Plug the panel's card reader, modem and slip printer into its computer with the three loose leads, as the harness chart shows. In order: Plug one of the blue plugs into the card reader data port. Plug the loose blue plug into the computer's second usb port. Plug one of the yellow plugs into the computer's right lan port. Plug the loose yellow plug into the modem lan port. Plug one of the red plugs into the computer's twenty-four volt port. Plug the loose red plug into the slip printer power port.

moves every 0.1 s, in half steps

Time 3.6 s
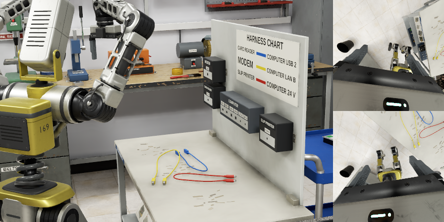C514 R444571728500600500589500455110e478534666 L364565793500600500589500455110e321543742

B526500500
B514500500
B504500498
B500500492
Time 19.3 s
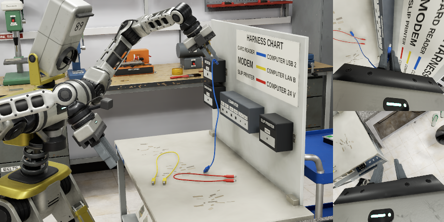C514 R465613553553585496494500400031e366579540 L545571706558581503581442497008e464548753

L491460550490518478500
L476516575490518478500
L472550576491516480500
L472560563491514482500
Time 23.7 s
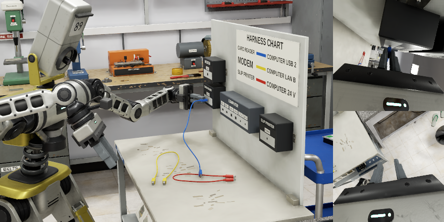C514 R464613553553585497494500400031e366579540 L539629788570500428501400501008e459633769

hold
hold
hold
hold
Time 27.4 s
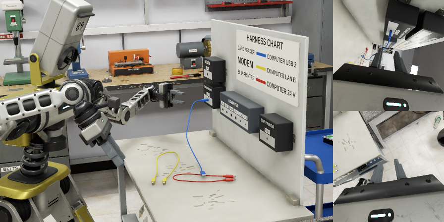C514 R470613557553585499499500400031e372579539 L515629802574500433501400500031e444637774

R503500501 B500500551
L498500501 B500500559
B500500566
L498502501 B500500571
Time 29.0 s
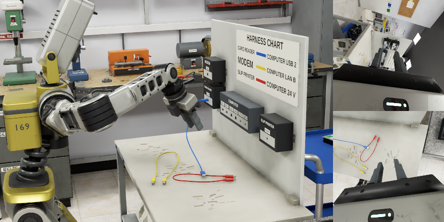C514 R521613629542585532560500420031e455579555 L405629850600500493500400501031e367637784

hold
hold
hold
L519502476504504499500e496524482
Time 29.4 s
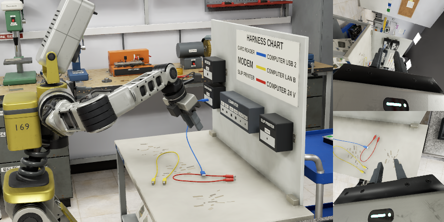C514 R521613629542585532560500420031e455579555 L406629849600500492500400500031e367637784

L539502450508508497500e498548465
L554504432516514496500e498552458
L561504421521520494500e505546462
L563504416525526493500e505536466
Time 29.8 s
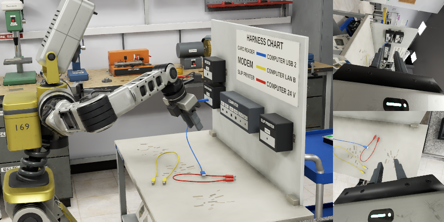C514 R521613629542585532560500420031e455579555 L418630834598499481497401488031e367647775

L562504414527528492500e502528471
L562506414527528492500e510528475
L561506416526526490500e522526477
L562504418526526490500e513518483
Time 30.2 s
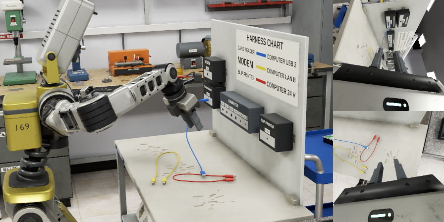C514 R521612629542585532560500420031e455579555 L432631815592499461487406470031e370654770

L561506416527528492500e502510489
L559508417528528494500
L560506419527526492500
L560506419527526492500
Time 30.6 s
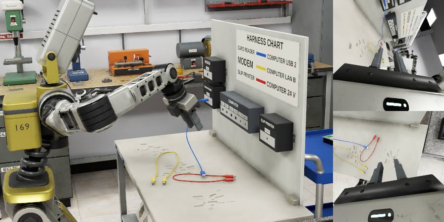C514 R521613629542585532560500420031e455579555 L446632797583504444474415455031e372657767

L560508419525526493500
L558508419527526492500
L558508419527526492500
L558510419528526494500
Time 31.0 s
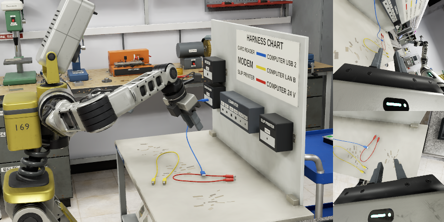C514 R521613629542585532560500420031e455579555 L459634779570513430460427445031e379659766

L559510421528526494500
L559508421527526492500
L559508423525526493500
L559510423525526493500
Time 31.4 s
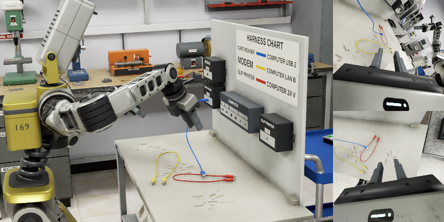C514 R521613629542585532560500420031e455579555 L472636762556525421445440442031e389658768

L558512424527526492500
L558512424527524492500
L560510425527524492500
L560510425528526494500
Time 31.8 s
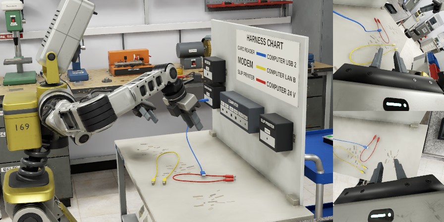C514 R521613629542585532560500420031e455579555 L485639745542539418430456444031e402656769

L558512426528526494500
L558512426527524492500
L561512427527524492500
L561514427527524492500
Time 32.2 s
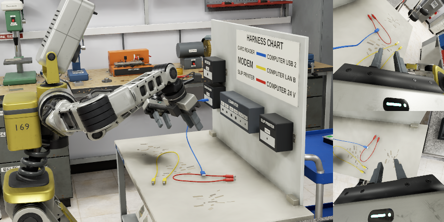C514 R521613629542585532560500420031e455579555 L497641728528554420417471451031e419651767

L561514427527524492500
L561514429525524493500
L561516429528524494500
L561518429528526494500
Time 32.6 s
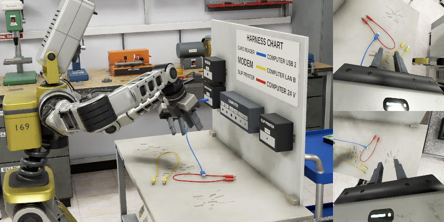C514 R521613629542585532560500420031e455579555 L511645712516568428408484464031e436643759

L560518430527526492500
L560522431527524492500
L561528433527524492500
L557542439527524492500
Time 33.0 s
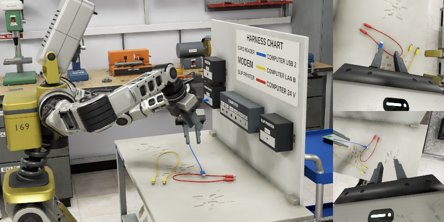C514 R521613629542585532560500420031e455579555 L524650697507580441402495482031e451630746

L549556448523520492500
L532562471517514494500
L514560491511508496500
L504538501506504498500
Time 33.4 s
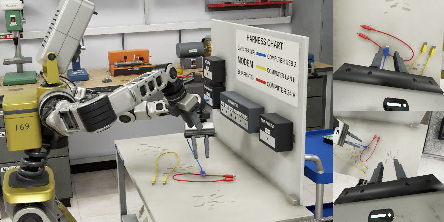C514 R521613629542585532560500420031e455579555 L529663691504586450400500492031e457624735

hold
hold
hold
L501520497500498500500
L504538494500496500500
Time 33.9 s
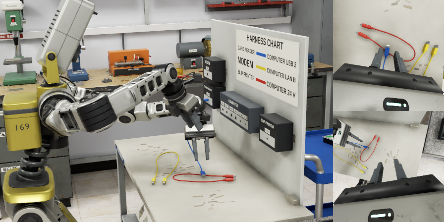C514 R521613629542585532560500420031e455579555 L529664691505587450400500491031e457625734

L504542494501496502500
L501534497
L500518500
L500506500
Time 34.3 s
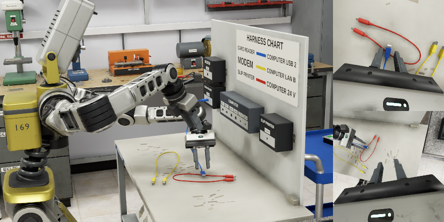C514 R521613629542585532560500420031e455579555 L530672691505587451401499490031e457626732

hold
hold
L500512500499498498496
L500524500
L501522502
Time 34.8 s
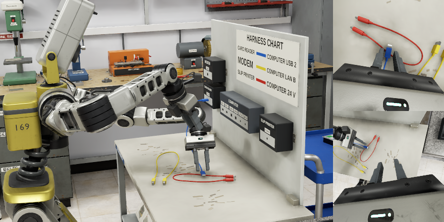C514 R521613629542585532560500420031e455579555 L530674691506587450401500489027e456628732

L500510500
hold
L500500500500500500473
hold
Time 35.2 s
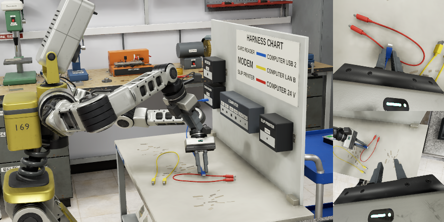C514 R521613629542585532560500420031e455579555 L530676691506587450401500489015e456628732

L500500500
hold
L500498500
L500480500
L501460502
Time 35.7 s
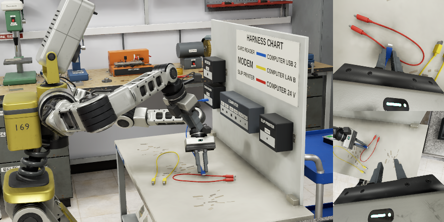C514 R521613629542585532560500420031e455579555 L530674691506587450401500489015e456628732

L498444507
L497442510
L498462507
hold
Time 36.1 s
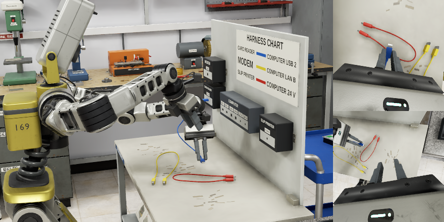C514 R521613629542585532560500420031e455579555 L530663692506587450401501489015e457625735

L500500500
hold
hold
L500478500500490500500
L501456502500478500500
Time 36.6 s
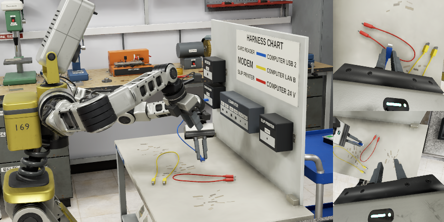C514 R521613629542585532560500420031e455579555 L530661692507587450401500486015e456626736

L500450506498470501500
L501456508498466501500
L502462516498464501500
L501466525498464501500
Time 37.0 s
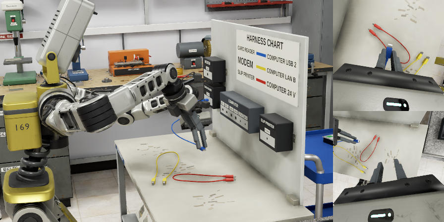C514 R521613629542585532560500420031e455579555 L530651694520586453408500462015e454628741

L501470533498462501500
L502472535500464500500
L501476538501464502500
L500480540499464503500
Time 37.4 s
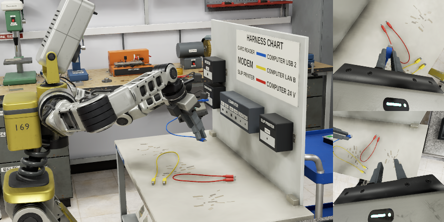C514 R521613629542585532560500420031e455579555 L530645702532586460422500437015e452630746

L500482542498464501500
L500482542500464500500
L500482542500464500500
L501482544500464500500
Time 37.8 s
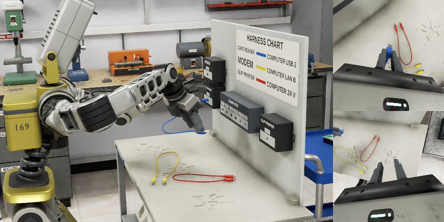C514 R521613629542585532560500420031e455579555 L530641711541586470442499418015e450631750

L501484544498464501500
L500484542498462501500
L501484544500462500500
L501484544500464500500
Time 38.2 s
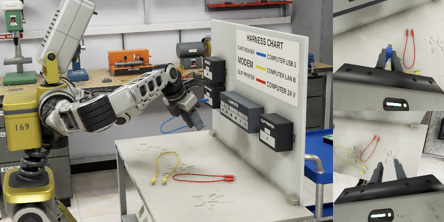C514 R521613629542585532560500420031e455579555 L530637721548586482468498405015e448631753

L501484544500464500500
L502484546500464500500
L502484546500464500500
L503486544500464500500
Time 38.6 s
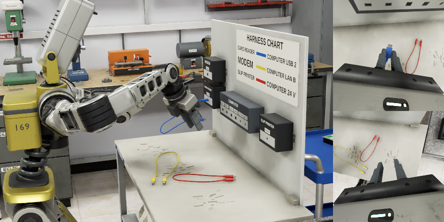C514 R521613629542585532560500420031e455579555 L530634731551586496495498400015e448630755

L509486543498464501500
L517486541498464501500
L529490532500472500500
L536496523502482499500
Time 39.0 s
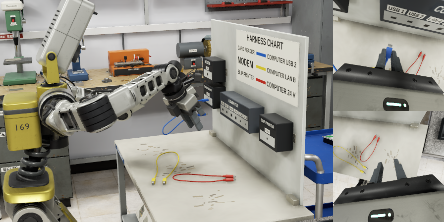C514 R521613629542585532560500420031e455579555 L534631740551586508520497402015e451626754

L526498514500490500500
hold
hold
hold
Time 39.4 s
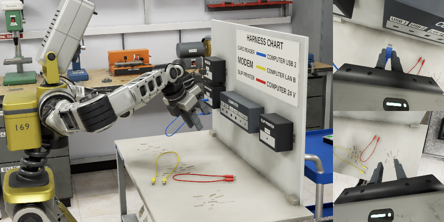C514 R521613629542585532560500420031e455579555 L538631742550586510525497403015e452624752

hold
hold
L510496481
L522492462
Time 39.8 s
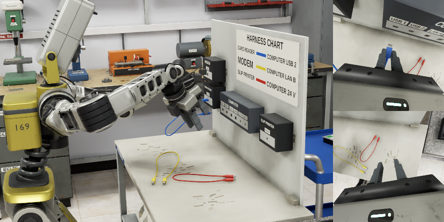C514 R521613629542585532560500420031e455579555 L538631740550586510525497403015e453623751

L532490452501500502500
L535490455
L538492476
L540496494500500500500
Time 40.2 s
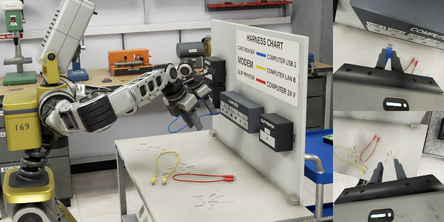C514 R521613629542585532560500420031e455579555 L546629732549586510525497403015e458616743

L533498503
L523498504
L517500505
L512500504
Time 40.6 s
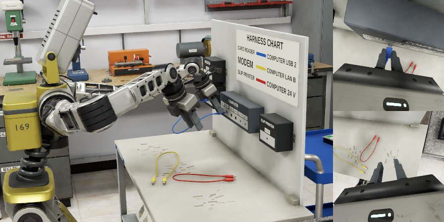C514 R521613629542585532560500420031e455579555 L552629733549587510525497403015e460610740

L512500504
L512500504
hold
hold
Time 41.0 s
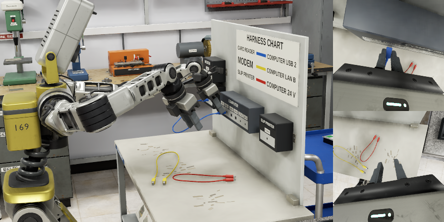C514 R521612629542585532560500420031e455579555 L552628733548587510525497403015e461608738

L517500507
L524500506
L524502508502500493500
hold
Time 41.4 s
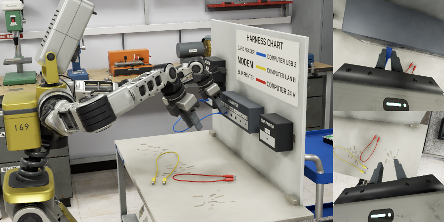C514 R521613629542585532560500420031e455579555 L554628733548587510525497403015e461606737

hold
hold
hold
L503502503501498496500
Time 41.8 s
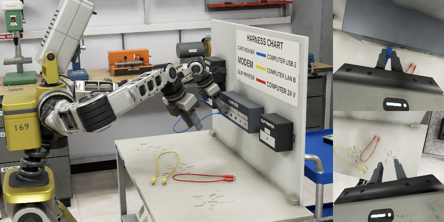C514 R521612629542585532560500420031e455579555 L554628733548587510525497403015e461606737

L496502501501498497500
L494502502
hold
hold
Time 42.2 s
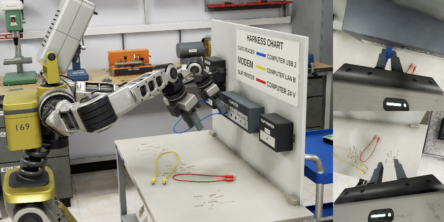C514 R522613629542585532560500420031e455579555 L554628733550586510525497403015e461608738

L496500501499500503516
hold
hold
hold
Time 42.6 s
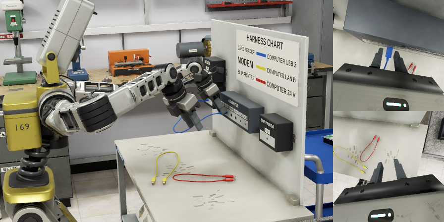C514 R521613629542585532560500420031e455579555 L554628733549587510525497403031e461608739

R499502503500502500500 L497498499
R488512519500508500500 L490488497
R477524536500514500500 L479476495
R476526539500524500500 L463464492
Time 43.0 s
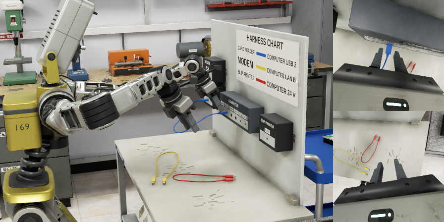C514 R518616634545585528554500416031e456578556 L550625732549587510525497403031e460609740

R478524533500534500500 L452458490
R479522531501538502500 L445460488
R481520530501538502500 L445468488
R481520530502536499500e529460545 L463484492e493508517
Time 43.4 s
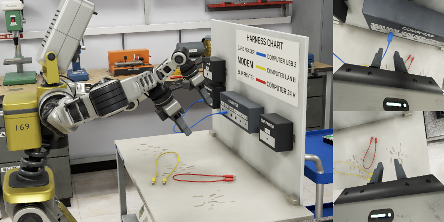C514 R514621641550585515528500404031e462572563 L539617730549586510525497403031e458613744

R480522528502536499500
R480520528501538502500
R480520528501538502500
R479520529500538500500
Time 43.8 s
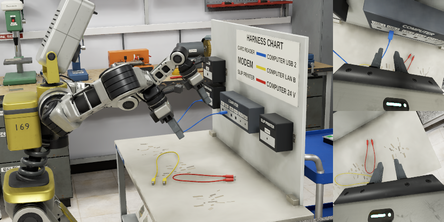C514 R509625647552585500500500400031e469564576 L538617730549587510525497403031e458613745

R479522529500538500500
R479522529503538501500
R479520529503538501500e522480573
R478520527501538502500
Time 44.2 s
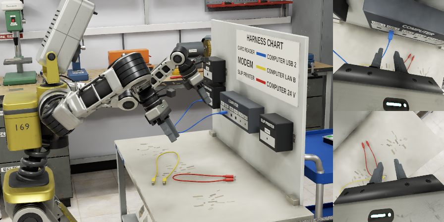C514 R505630654550585486471501404031e476559592 L538617730549587510525497403031e458613745

R477520530500536500500
R477522530500536500500
R478522527501538502500
R478522527503538501500
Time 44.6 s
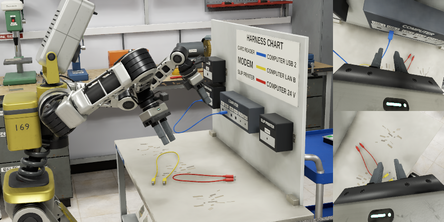C514 R500635660543586472445501416031e480558608 L538617730549587510525497403031e458613745

R477522530502536499500
R477524530500536500500
R477524530501536502500
R476524528501536502500e503512556
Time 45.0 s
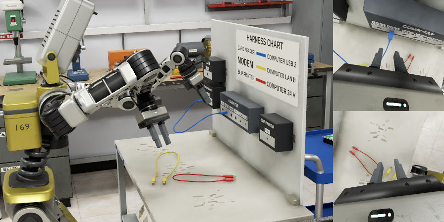C514 R494640666534586462424501435031e482561621 L538617730549587510525497403031e458613745

R476524528500538500500
R476526528500538500500
R476528528501536502500
R478528527503536501500
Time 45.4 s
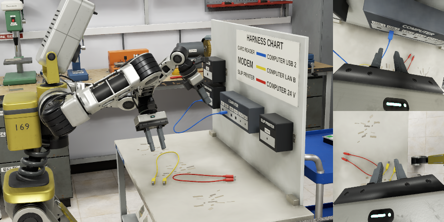C514 R489646673521586454409500459031e483565633 L538617730549587510525497403031e458613745

R480530526502536499500
R480534522500536500500
R483538519500538500500
R488542513500538500500
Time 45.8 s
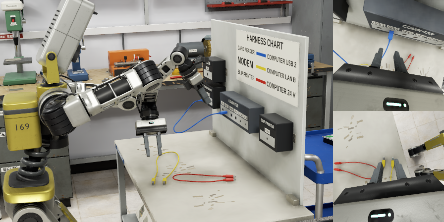C514 R485654677507586450401500487031e484572640 L538617730549587510525497403031e458613745

R490546508501534502500
R493548505503528501500
R496548501502522499500
R498532501
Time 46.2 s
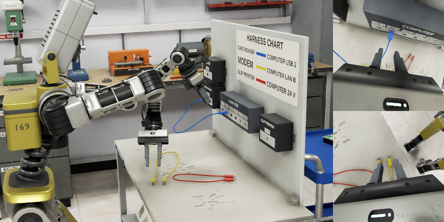C514 R484664678497586450400500506031e485580643 L538617730549587510525497403031e458613745

R500510500500502500500
R500500500
hold
R500502500500500500493
R499516498
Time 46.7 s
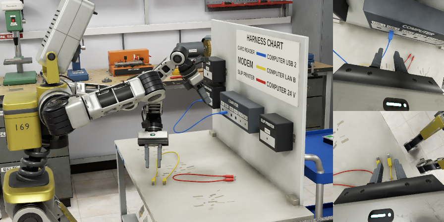C514 R484664678497586450400500507027e485581643 L538617730549587510525497403031e458613745

R501532496500498500500
R500540494
R501542496
R499536498
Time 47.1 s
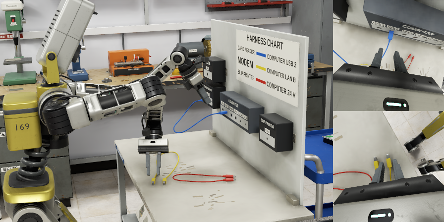C514 R484672677497586450400500506024e486586644 L538617730549587510525497403031e458613745

R500528500
R501516502e498504505
R500508500
R500502500
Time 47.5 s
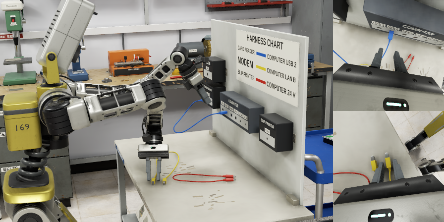C514 R484676677497586450400500506024e486588645 L538617730549587510525497403031e458613745

hold
R500500500500500500476
hold
hold
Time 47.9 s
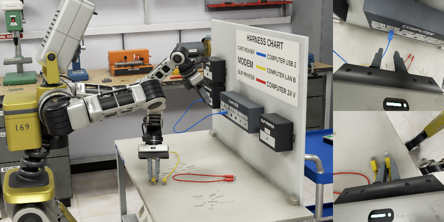C514 R484677677497586450400500506012e486588645 L538617730549587510525497403031e458613745

hold
R500496500
R500480500
R501462502
